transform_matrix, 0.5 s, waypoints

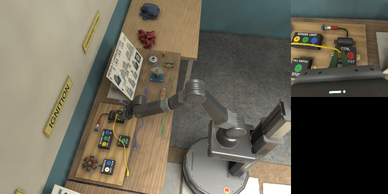R 781 0 73, 63 11 -77, 17 -99 0, 11. Base. Camera 454 674 1420, 12 -53 -84, -98 -18 -3
matrix: 0.761 0.170 0.626 0.781 0.134 -0.985 0.106 0.000 0.635 0.003 -0.773 0.073; gripper: 0.011
base: 0.000 0.000 0.000

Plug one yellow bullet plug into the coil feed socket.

matrix: 0.764 0.170 0.623 0.780 0.133 -0.986 0.105 0.000 0.632 0.003 -0.775 0.065; gripper: 0.000
